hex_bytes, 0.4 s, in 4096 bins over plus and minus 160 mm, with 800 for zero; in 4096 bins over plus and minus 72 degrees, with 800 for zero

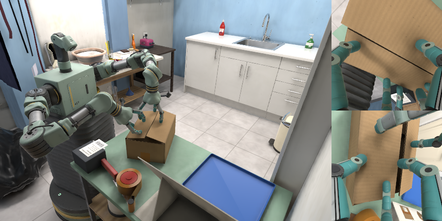R -124 598 885, 57 73 36, 78 -34 -53, 62, tips 0 -49 148, 27 15 147, -32 18 147. L -66 603 984, -3 100 3, 74 4 -67, 109, tips 0 65 146, 52 -30 146, -53 -31 147. Base. Camera 1544, 1 50 87, 100 -1 0

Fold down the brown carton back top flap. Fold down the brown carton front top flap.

7055D73F594B7F0B969048009268128008008008847C38047F27C75CB7F27E381C4988007DA7FD7D981E80083B829800800800800
